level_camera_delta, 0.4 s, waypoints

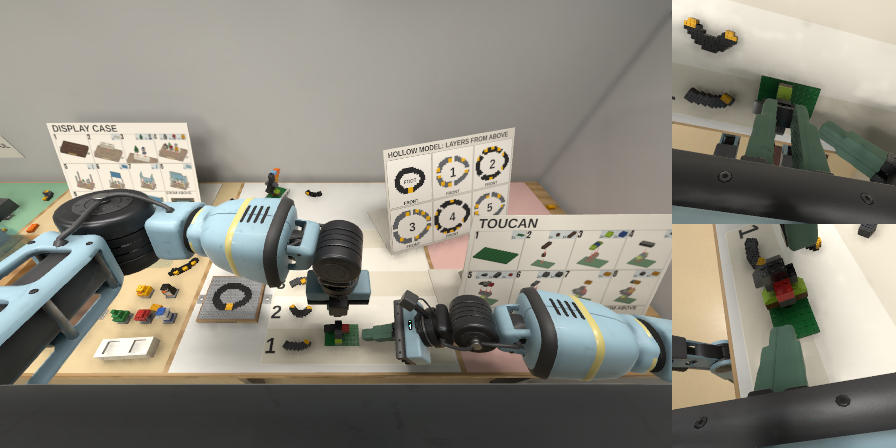R 71 544 166, -79 61 9, 12 1 99, 0. L 4 494 203, 0 100 0, 100 0 0, 14. Base. Head 0 48. Camera 589, 0 74 67, 100 0 0

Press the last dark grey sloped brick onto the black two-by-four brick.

R491513501500501500500 L500500500500500500486
